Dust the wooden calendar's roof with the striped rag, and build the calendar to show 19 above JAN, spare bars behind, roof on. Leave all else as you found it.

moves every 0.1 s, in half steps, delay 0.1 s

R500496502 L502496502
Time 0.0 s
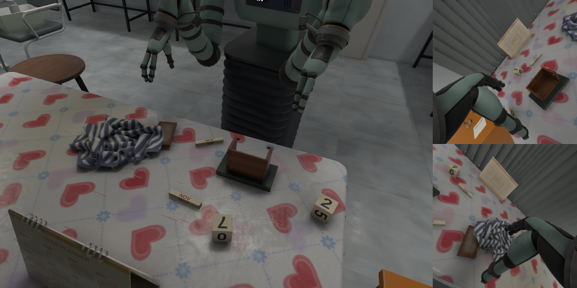C541 R465586423500600500448500415081t513490603i518589604m503590605e498597486 L552576376500600500552500585081t513510603i518411604m503410605e565591436

B505501506
B517504519
B530508534
R499504488 B537509542
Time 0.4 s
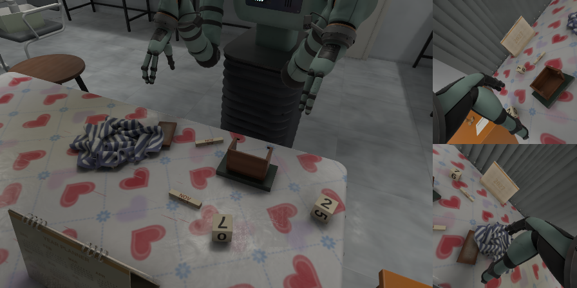C541 R467585413500600499453499412081t513490603i518589604m503590605e496597475 L557575370500600499547501588081t513510603i518411604m503410605e567591429

B534508538
B523506525
L503490516
hold
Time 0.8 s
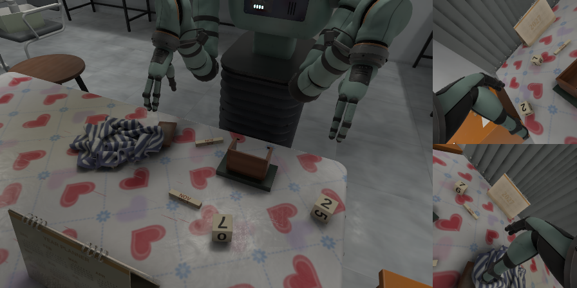C541 R472586393500600501460500408081t513490603i518589604m503590605e496597460 L565577357500600501540499592081t513510603i518411604m503410605e568590420

hold
hold
hold
hold
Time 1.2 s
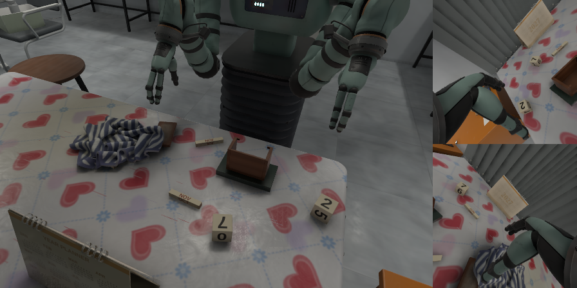C541 R471586394500600500460500408081t513490603i518589604m503590605e496597460 L565576358500600500540500592081t513510603i518411604m503410605e569591420

hold
hold
hold
hold
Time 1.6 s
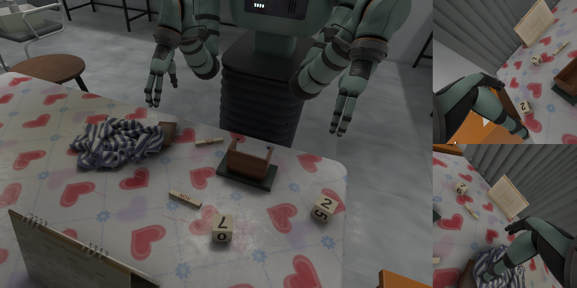C541 R472585394500600500460500408081t513490603i518589604m503590605e496597460 L565576359500600500540500592081t513510603i518411604m503410605e569590420

hold
L496492494496504500500
L485478485488514501500
L472464478480524502500
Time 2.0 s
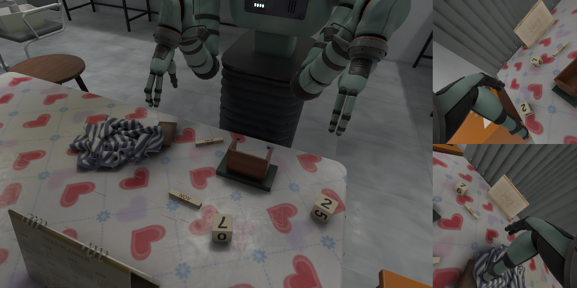C541 R471586394500600500460500408081t513490603i518589604m503590605e496597460 L562573356500600494547506588081t513510603i518411604m503410605e571591418

L460454475474536500500e560502451
L450452478472546498500e583500439
L443460487472554496500e599492433
L442472499477562494500e609482432
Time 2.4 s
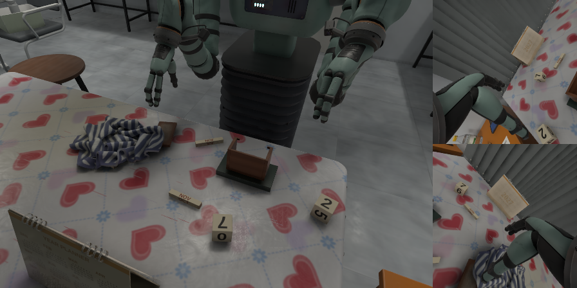C541 R472586394500600500460500408081t513490603i518589604m503590605e496597460 L552565351497597476572519567081t513510603i518411604m503410605e587590405

L447492511485564491500e619468434
L460514522495562488500e623456441
L480534528505556488500e624446449
L502546526515546487500e619436462
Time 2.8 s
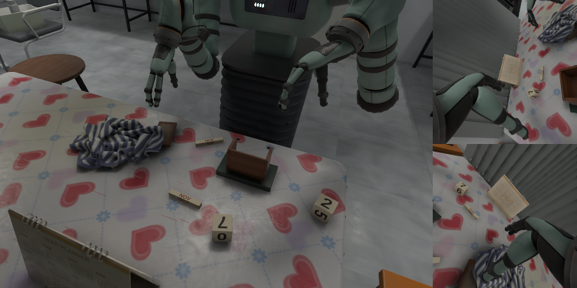C541 R472586394500600500460500408081t513490603i518589604m503590605e496597460 L543568355495596473595513527081t513510603i518411604m503410605e613580392

L520552522521536488500e610430475
L534548517525524492500e599428485
L543542510526512494500e584432493
L544532502522504496500e568440498
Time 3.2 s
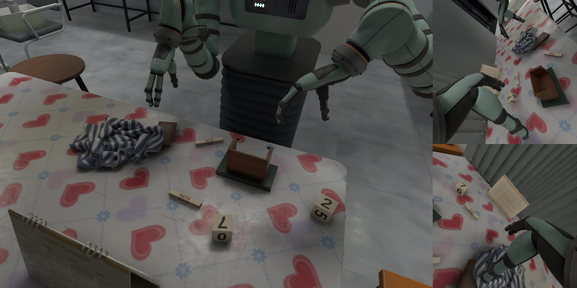C541 R472586394500600500460500408081t513490603i518589604m503590605e496597460 L549579358499600490599502510081t513510603i518411604m503410605e635565388

L538520499518500498500e550452502
L526512500512498499500e530468501
L512504501506498499500e514484501
hold
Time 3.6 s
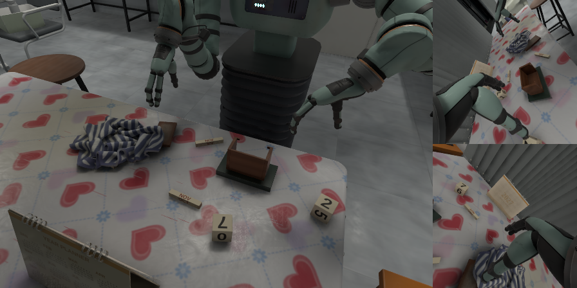C541 R472586394500600500460500408081t513490603i518589604m503590605e496597460 L556583358500600500599500511081t513510603i518411604m503410605e643557388

L500496502
hold
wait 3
L498494504
hold
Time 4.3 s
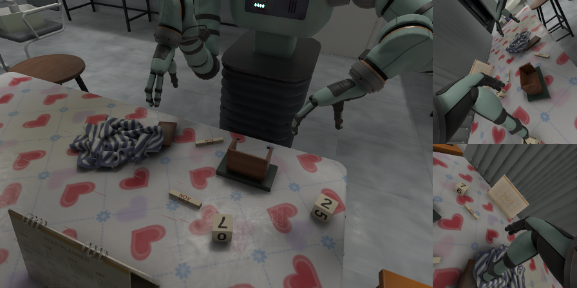C541 R472586394500600500460500408081t513490603i518589604m503590605e496597460 L556583358500600500599500511081t513510603i518411604m503410605e643557388

L498496504
L498496504
hold
hold
R500498500500496500500
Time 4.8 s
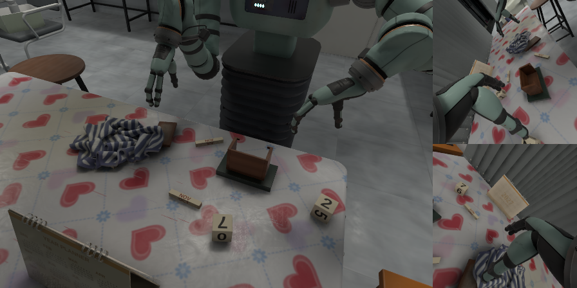C541 R472586394500600500460500408081t513490603i518589604m503590605e496597460 L556582358500600500599500511081t513510603i518411604m503410605e643557388

R501502490500484504500
R504506478503464510500e454498500
R507516469507444515500e428494500
R505528467511426517500e406486504
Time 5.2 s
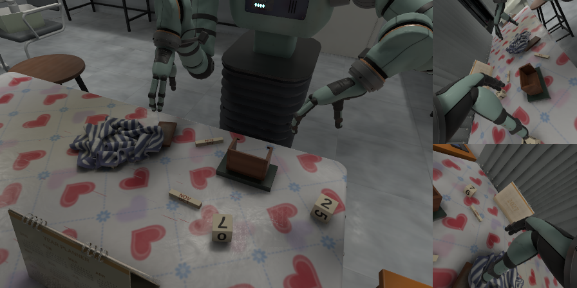C541 R473589388490599503492502400081t513490603i518589604m503590605e487597460 L556582358500600500599500511081t513510603i518411604m503410605e643557388

R496538472515414515500e388474508
R481546486519412510500e375460513
R460546501520416502500e367446517
R435540518519424492500e368432525
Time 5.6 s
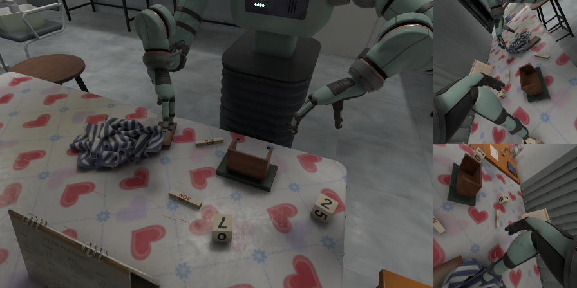C541 R468598385480598508547517413081t513490603i518589604m503590605e460588463 L556582358500600500599500511081t513510603i518411604m503410605e643557388

R412524530515438485500e378420532
R397502537508454479500e393412537
R391482535500472476500e409410538
R392468531494486478500e427416538
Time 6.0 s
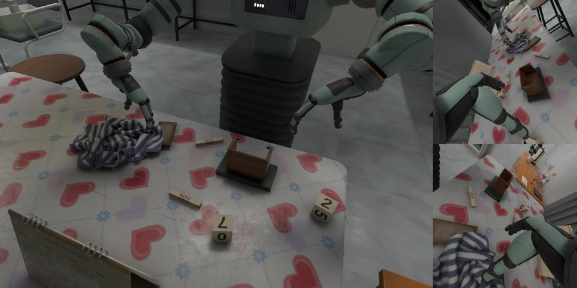C541 R447600392490599508577513438081t513490603i518589604m503590605e436570472 L555582358500600500599500511081t513510603i518411604m503410605e643557388

R404460526490496483500e449428533
R423460521489502489500e466442527
R449470514491504493500e479462518
R477484508e490482505
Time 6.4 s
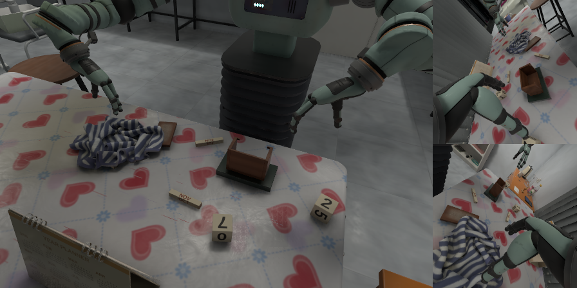C541 R430593396500600501578500438081t513490603i518589604m503590605e427557478 L555582358500600500599500511081t513510603i518411604m503410605e643557388

R496494502498500500500
hold
hold
hold
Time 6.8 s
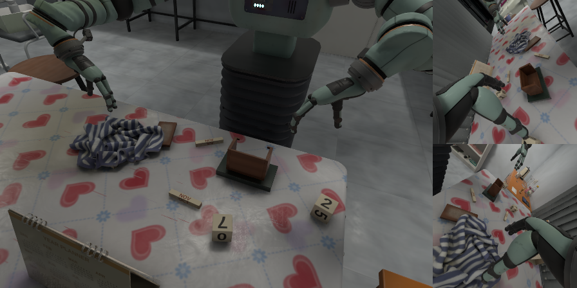C541 R429592396500600500578500438081t513490603i518589604m503590605e427556479 L555582358500600500599500511081t513510603i518411604m503410605e643557388

hold
hold
R502494502
hold
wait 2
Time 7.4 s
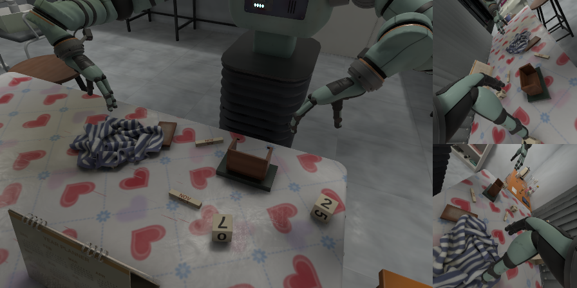C541 R429592396500600500578500438081t513490603i518589604m503590605e427556479 L555582358500600500599500511081t513510603i518411604m503410605e643557388

R502500502 L500496502
R502508502e500508496 L502494502e497502494
R500518502e496518496 Le499506490
R500524502e492526497 L500496502e499512486
R502528500e492530497 Le500514482
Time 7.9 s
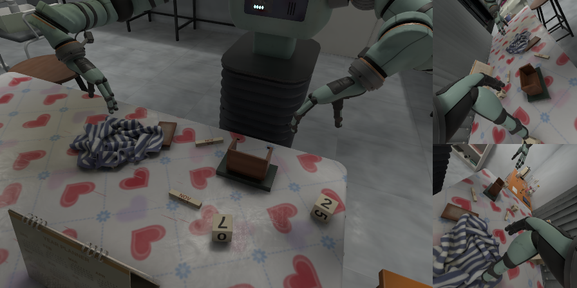C541 R429596397500600500578500438081t513490603i518589604m503590605e426560479 L555582358500600500599500511081t513510603i518411604m503410605e643558386

R502530502500500500500e490534497 Le500514482
R500528502e490534499 Le500514482
R500526502e490530499 L502496502e499514484
R502518502e492522499 L502498502e499512486
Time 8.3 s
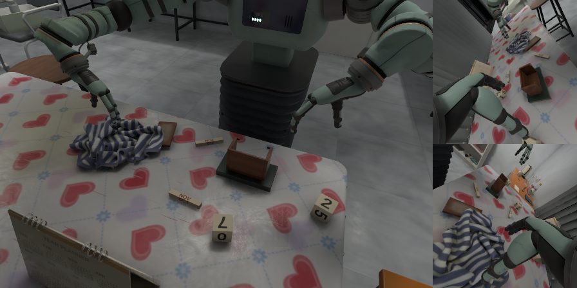C541 R429603396500600500578500438081t513490603i518589604m503590605e424567480 L555582358500600500599500511081t513510603i518411604m503410605e644561383

R502510504e494516499 Le497508490
Re498506498
hold
hold
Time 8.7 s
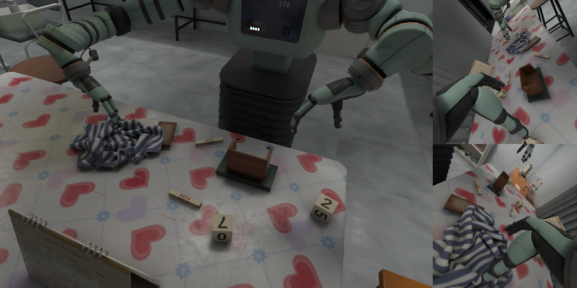C541 R429606396500600500578500438081t513490603i518589604m503590605e423568480 L555582358500600500599500511081t513510603i518411604m503410605e644562382

hold
hold
R502508500t500503501i500497501m500497500
R502518500t500505501i500495501m500495500
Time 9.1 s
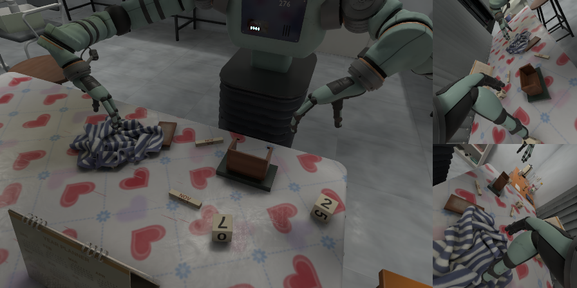C541 R429606396500600500578500438081t513490603i518589604m503590605e423569480 L555582358500600500599500511081t513510603i518411604m503410605e644562382

R500530502m500495500
R500538502t500505500i500495500m500495500
R502532502t500505500i500495500m500495500
R502522502t500504501i500498500m500499500
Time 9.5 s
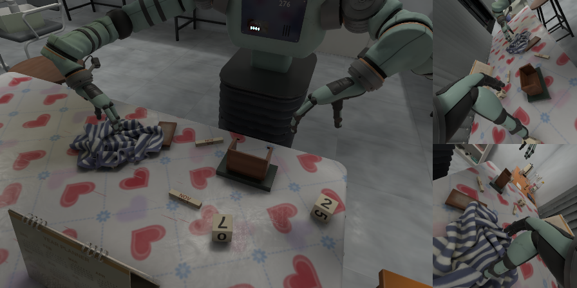C541 R430613396500600500578500438074t513496604i518582605m504583605e424573480 L555582358500600500599500511081t513510603i518411604m503410605e644562382

Rt500518501i500489501m500494500
R502500502t500504500i500498500m500499500
Rt500513500i500491501m500495500
R500498502t500492499i500505499m500501500
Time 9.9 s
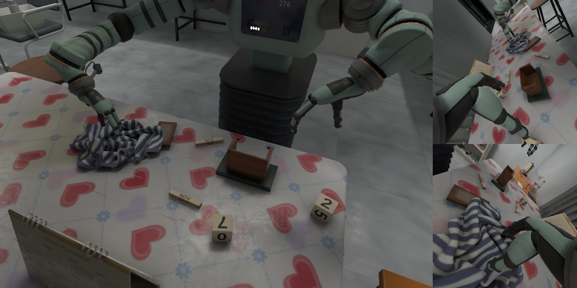C541 R430616396500600500578500438058t513506605i518575606m504579605e425573480 L555582358500600500599500511081t513510603i518411604m503410605e644562382

R500500502t500498499i500500499m500497500
R502508502t500500499i500500499m500495500
R502520502t500502500i500496500m500495500
R500532502498500500500t500504500i500495500m500495500
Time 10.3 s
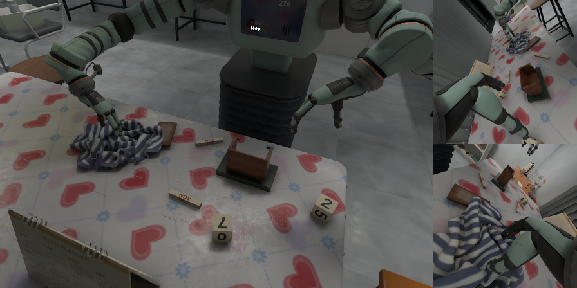C541 R430618396500600500578500438056t513506604i518575605m504576605e425575480 L555582358500600500599500511081t513510603i518411604m503410605e644562382

R500538502t500505500i500495500m500495500
R500534502t500504500i500495500m500495500
R500530502t500504500i500495500m500495500
R502520502t500504500i500495500m500495500
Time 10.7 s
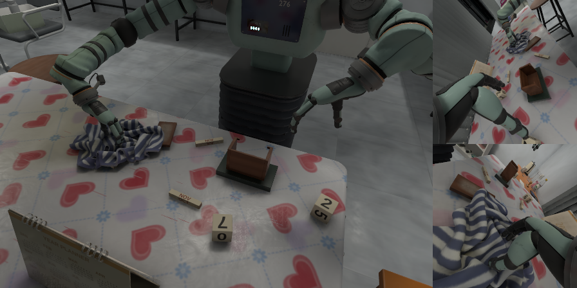C541 R429627396500600500578499438045t513511605i518568605m504569605e427579479 L555582358500600500599500511081t513510603i518411604m503410605e644562382

R502512502i500495500m500495500
Rt500504500i500495500m500495500
Rt500504500i500495500m500495500
Rt500504500i500495500m500495500
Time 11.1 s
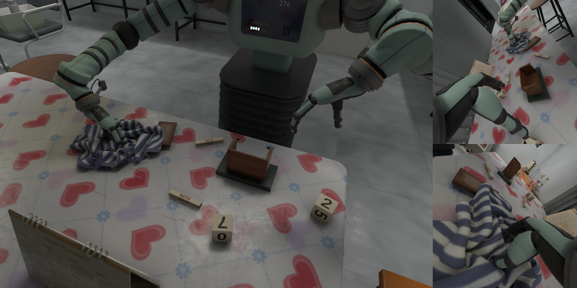C541 R430629396500600499578499438037t513514605i518563605m504564605e428580479 L555582358500600500599500511081t513510603i518411604m503410605e644562382

Rt500504500i500495500m500495500
Rt500504500i500495500m500495500
Rt500505500i500495500m500495500
R500496502t500505500i500495500m500495500
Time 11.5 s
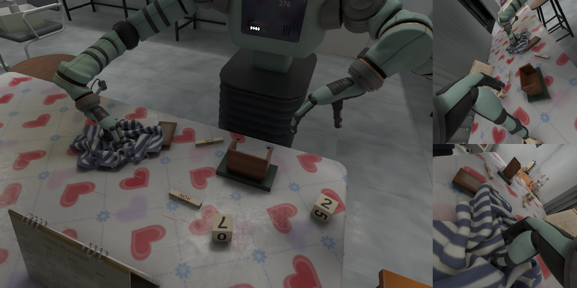C541 R429629396500600499578500438026t513519605i518557605m504559605e428580479 L555582358500600500599500511081t513510603i518411604m503410605e644562382

Rt500505500i500495500m500495500
Rt500505500i500495500m500495500
R502494502t500505500i500495500m500495500
Rt500505500i500494500m500495500
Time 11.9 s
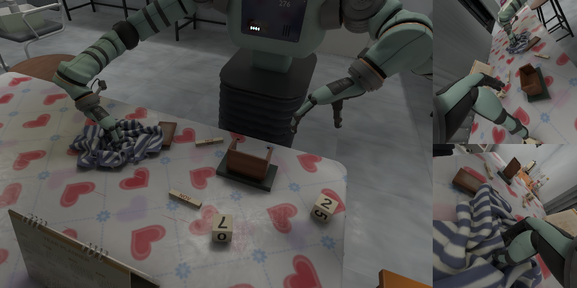C541 R429628396500600499578500438013t513525605i518550606m504552605e428580479 L555582358500600500599500511081t513510603i518411604m503410605e644562382

Rt500505500i500494500m500495500
R500496500t499506500i500494500m500495500
Rt499506500i500494499m500495500
R502496502t500506500i500493499m500495500
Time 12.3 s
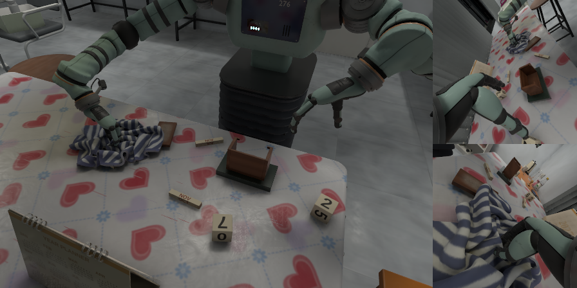C541 R429628396500600500578500438002t513531605i518544606m504546605e428580479 L555582358500600500599500511081t513510603i518411604m503410605e644562382

Rt500507499i500494498m500495499
R500496502t500508499m500494499
Rt500504499i500497499m500494499
Rm500494499
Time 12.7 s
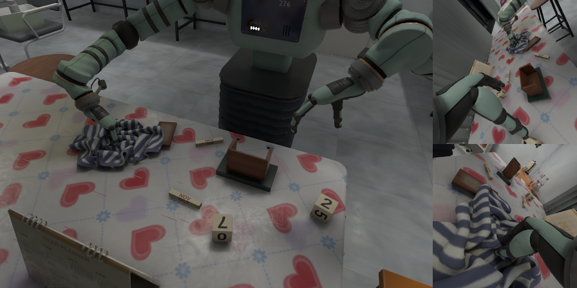C541 R429628396500600499578500438000t512529606i518541605m504544606e428580479 L555582358500600500599500511081t513510603i518411604m503410605e644562382

Rt502522492i498489495m500494496
Rt505536483i497480489m501490493
Rt507546473i496474484m501486491
R502496502i497474483m502486491
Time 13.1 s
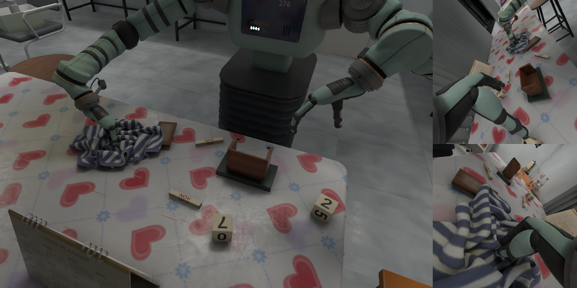C541 R429628396500600499578500438000t511530606i517540605m502543606e428580479 L555582358500600500599500511081t513510603i518411604m503410605e644562382

R502484502i496474483
R500468502
R500442502
R502414502
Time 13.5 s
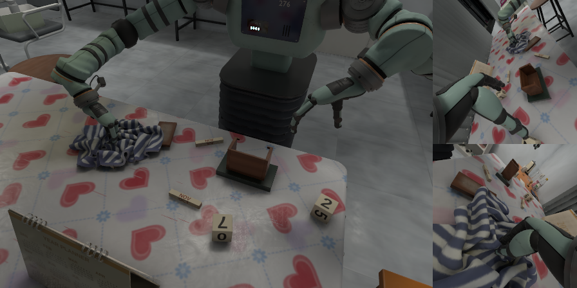C541 R429623396500600499578500438000t512531606i518541605m504544606e426576480 L555582358500600500599500511081t513510603i518411604m503410605e644562382

R502398502
R502390502
R504392502
R510398503
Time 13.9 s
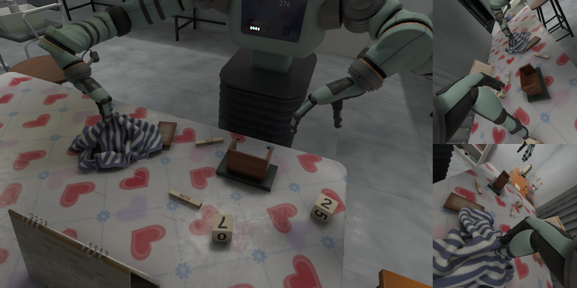C541 R430601396500600499578500437000t512531606i518541605m504544606e422564480 L555582358500600500599500511081t513510603i518411604m503410605e644562382

R529414510
R554438519
R574460526
R585480529
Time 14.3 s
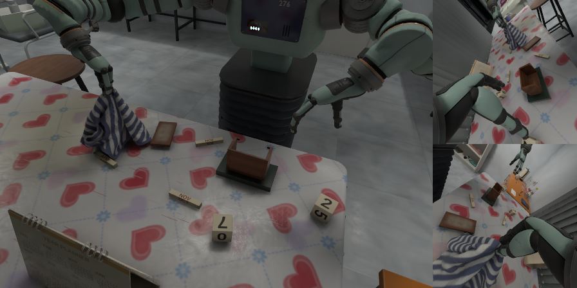C541 R440584400499600499578500437000t512531606i518541605m504544606e420557483 L555582358500600500599500511081t513510603i518411604m503410605e644562382

R574490526
R554494517
R529496510
R510498505
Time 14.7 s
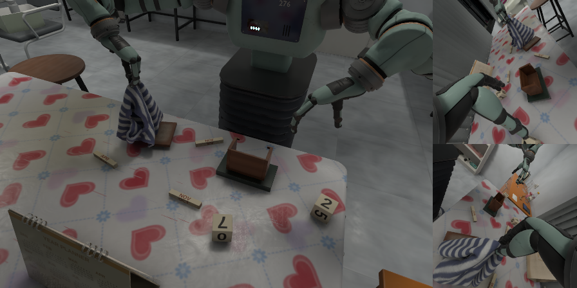C541 R452583403499600499578500437000t512531606i518541605m504544606e419556486 L555582358500600500599500511081t513510603i518411604m503410605e644562382

hold
hold
hold
hold
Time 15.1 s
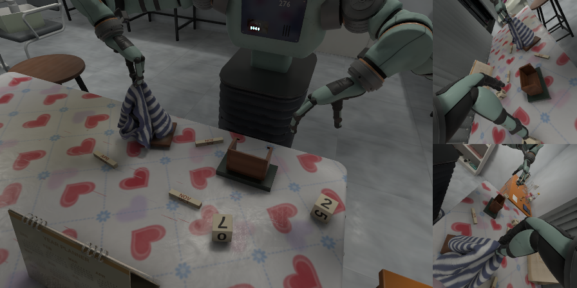C541 R453583404500600499578500438000t512531606i518541605m504544606e419556486 L555582358500600500599500511081t513510603i518411604m503410605e644562382

hold
hold
hold
hold
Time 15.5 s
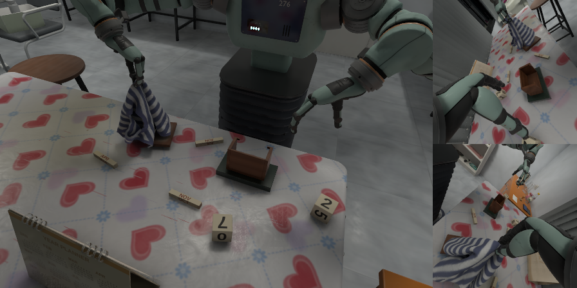C541 R453583404500600500578500438000t512531606i518541605m504544606e419556486 L555582358500600500599500511081t513510603i518411604m503410605e644562382

hold
hold
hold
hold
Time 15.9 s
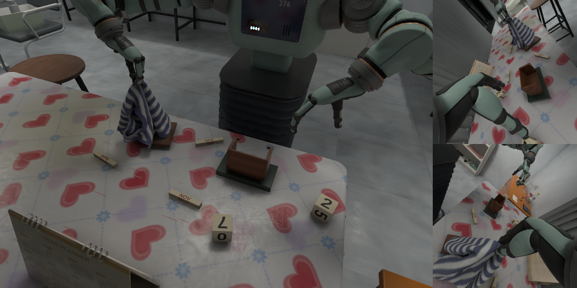C541 R453583404500600500578500438000t512531606i518541605m504544606e419556486 L555582358500600500599500511081t513510603i518411604m503410605e644562382

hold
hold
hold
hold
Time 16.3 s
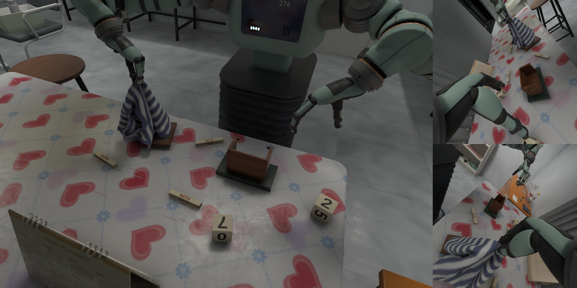C541 R453583404500600500578500438000t512531606i518541605m504544606e419556486 L555582358500600500599500511081t513510603i518411604m503410605e644562382

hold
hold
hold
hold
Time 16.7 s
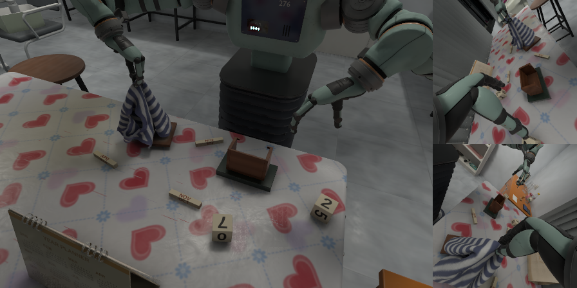C541 R453583404500600500578500438000t512531606i518541605m504544606e419556486 L555582358500600500599500511081t513510603i518411604m503410605e644562382

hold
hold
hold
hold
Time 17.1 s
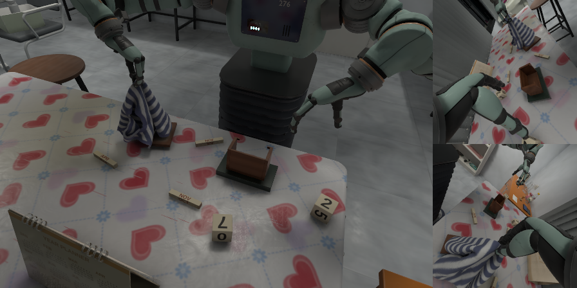C541 R453583404500600500578500438000t512531606i518541605m504544606e419556486 L555582358500600500599500511081t513510603i518411604m503410605e644562382

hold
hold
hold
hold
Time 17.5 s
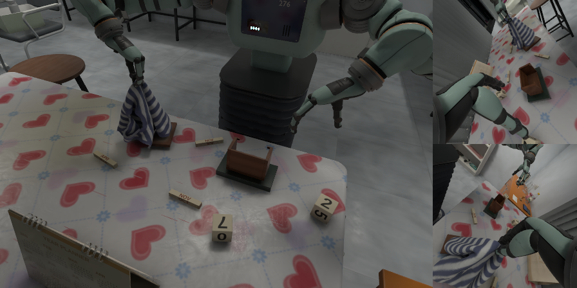C541 R453583404500600500578500438000t512532606i518541605m504544606e419556486 L555582358500600500599500511081t513510603i518411604m503410605e644562382

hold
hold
R527514510
R552532518
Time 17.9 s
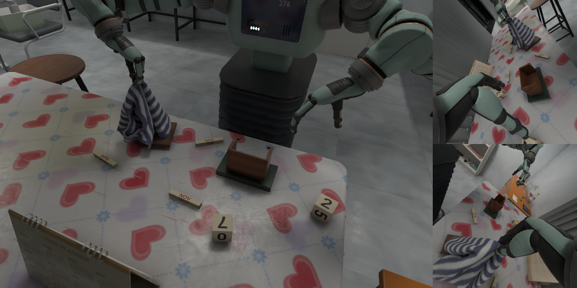C541 R453583404500600499578500437000t512532606i518541605m504544606e419557486 L555582358500600500599500511081t513510603i518411604m503410605e644562382

R556550519
R548566518
R527578512
R508584505
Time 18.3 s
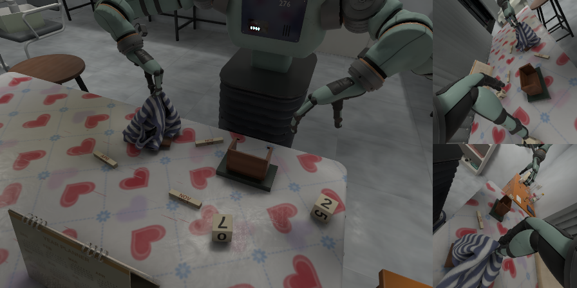C541 R464597407500600500578500438000t512532606i518541605m504544606e421565488 L555582358500600500599500511081t513510603i518411604m503410605e644562382

R502584502
R500578502
R500562502
R502544502
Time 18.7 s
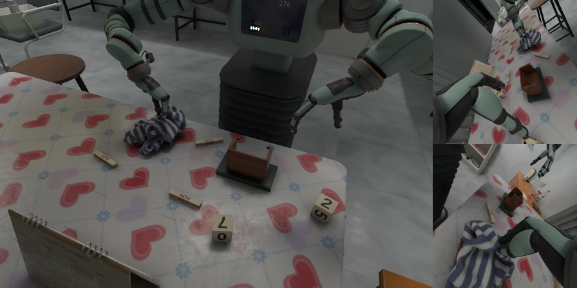C541 R465617407500600500578499438000t512532606i518541605m504544606e424575490 L555582358500600500599500511081t513510603i518411604m503410605e644562382

R502532502e512528501
R500526502e510526499
R500518502
R500512502
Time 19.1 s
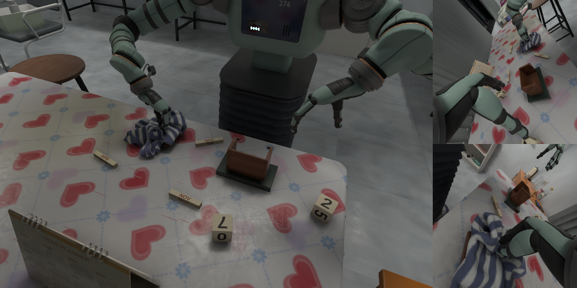C541 R465622407500600499578499438000t512531606i518541605m504544606e426580491 L555582358500600500599500511081t513510603i518411604m503410605e644562381

R500510502
hold
R498508502
hold
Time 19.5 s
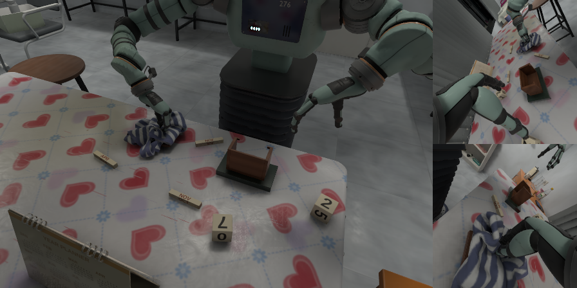C541 R465623407500600499578499438000t511531606i518540605m504543605e426580491 L556582358500600500599500511081t513510603i518411604m503410605e644562381

hold
hold
R501508488
R504508472
R507508465i495474484
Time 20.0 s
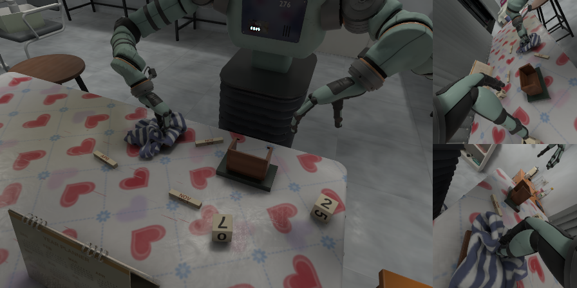C541 R466623403500600499578499438000t511531606i518540605m504543605e427581487 L556582359500600500599500511081t513510603i518411604m503410605e644562381

R508508471
R509508507
R506508546
R506508566
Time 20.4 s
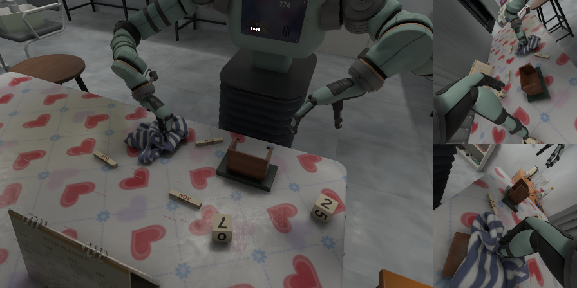C541 R467623407500600499578499437000t511531606i518540605m504543605e427581488 L556582358500600500599500511081t513510603i518411604m503410605e644562381

R504508566
R497508538
R490508503
R483508469
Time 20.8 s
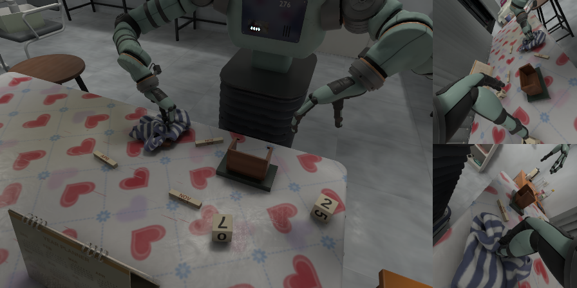C541 R467623412500600499578499438000t511531606i518540605m504543605e426579495 L556582359500600500599500511081t513510603i518411604m503410605e644562381

R475508448
R475508444
R478506454
R487506491
